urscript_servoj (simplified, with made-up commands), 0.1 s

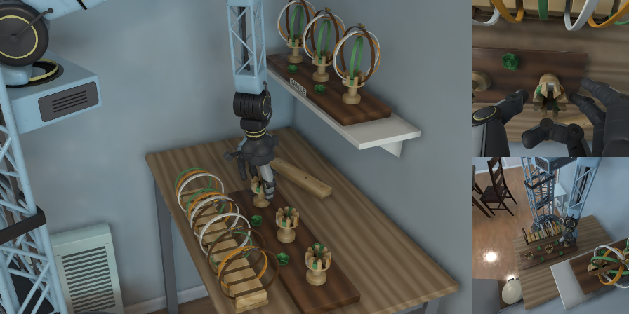R joints 28 61 0 114 -50 -4 -45, 573 -262 98, 14 -2 -99, 40 92 4, 77, tips 0 -54 176, 30 66 178, 0 46 179, -30 -25 119. Torso joints 781. Base. Camera -367 -1114 949, 60 61 -51, 71 -70 0
servoj([0.4950, 1.0605, -0.0033, 1.9957, -0.8673, -0.0755, -0.7876])
rq_move(127)
set_thumb([0.000, -0.054, 0.176])
set_index([0.030, 0.066, 0.178])
set_middle([0.000, 0.046, 0.179])
set_ring([-0.030, -0.025, 0.119])
set_torso([0.781])
set_base([0.000, 0.000, 0.0000])

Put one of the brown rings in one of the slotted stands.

servoj([0.4964, 1.0589, -0.0019, 1.9965, -0.8656, -0.0742, -0.7901])
rq_move(128)
set_thumb([0.000, -0.053, 0.176])
set_middle([0.000, 0.047, 0.178])
set_torso([0.783])
